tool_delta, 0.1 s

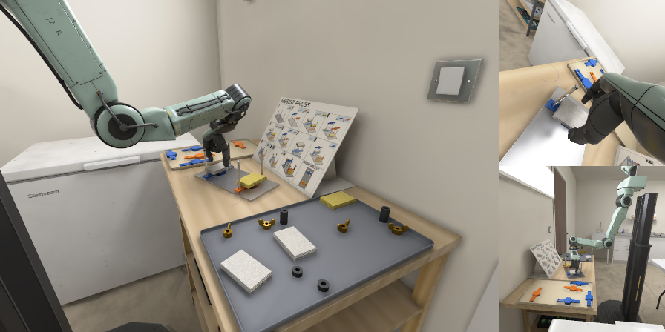R -126 310 843, 7 99 7, -73 1 68, 44, tips 19 12 149, 19 100 150, 8 53 89, -13 49 78. Base. Camera 373, -1 37 93, 100 2 0

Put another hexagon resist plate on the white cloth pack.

R500500497500500500498t500502500i500498500m500500500r500500501 B500500500
